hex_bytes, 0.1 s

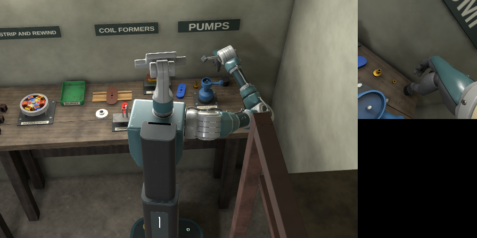R 203 1406 1696, 4 98 17, -16 -16 97, 26, tips 15 26 125, 24 67 125, 6 68 125, -10 40 66, -22 39 59. Base. Camera 1545, 1 73 69, 100 -1 0

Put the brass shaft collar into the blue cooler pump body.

84B8058E78878277F2B93800800800800800800800800800800800800800800800800800800
